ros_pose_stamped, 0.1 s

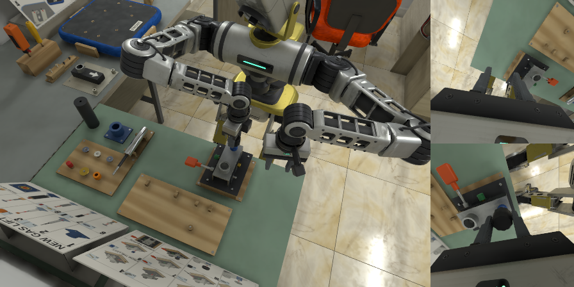R 257 14 908, 0 0 -100, -100 4 0, 40. L 343 182 991, 0 -1 -100, 33 -94 1, 46. Base. Camera 766 188 1665, -51 -25 -83, -45 89 1
right_pose: {position: {x: 0.2566, y: 0.0143, z: 0.9082}, orientation: {x: -0.691, y: 0.723, z: -0.002, w: 0.002}}
right_gripper: {position: 0.0404}
left_pose: {position: {x: 0.3430, y: 0.1823, z: 0.9913}, orientation: {x: 0.986, y: 0.169, z: -0.003, w: 0.004}}
left_gripper: {position: 0.0458}
base: {forward: 0.0000, left: 0.0000, turn_left: 0.000}

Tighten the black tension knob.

right_pose: {position: {x: 0.2569, y: 0.0143, z: 0.9074}, orientation: {x: -0.511, y: 0.860, z: 0.002, w: 0.002}}
right_gripper: {position: 0.0006}
base: {forward: 0.0000, left: 0.0002, turn_left: 0.001}
